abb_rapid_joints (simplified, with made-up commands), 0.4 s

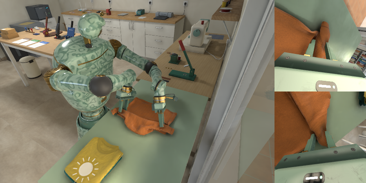R joints 116 4 -111 113 -117 112 82, 376 -62 836, 0 -43 -90, -24 -88 42, 33. L joints 82 10 -68 78 82 -81 -79, 633 -56 837, 33 -44 -84, 20 -84 51, 33. Torso joints 203. Base. Camera 835 -614 1492, -43 68 -59, 86 51 -4
T_ROB_R: MoveAbsJ [116.4,4.1,-110.8,113.0,-116.6,112.4,82.1], v10, fine, tool0;
T_ROB_R: g_MoveTo 33.3;
T_ROB_L: MoveAbsJ [81.8,10.4,-68.3,78.4,82.1,-80.8,-78.6], v10, fine, tool0;
T_ROB_L: g_MoveTo 33.2;
Set_torso [203.5];
Set_base [0.0,0.0,0.0];

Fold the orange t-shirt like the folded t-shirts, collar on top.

T_ROB_R: MoveAbsJ [118.6,7.9,-99.4,113.9,-112.5,108.9,79.0], v200, fine, tool0;
T_ROB_R: g_MoveTo 36.2;
T_ROB_L: MoveAbsJ [91.8,12.0,-68.6,76.7,100.0,-98.7,-78.2], v200, fine, tool0;
T_ROB_L: g_MoveTo 36.0;
Set_base [0.1,0.0,0.0];
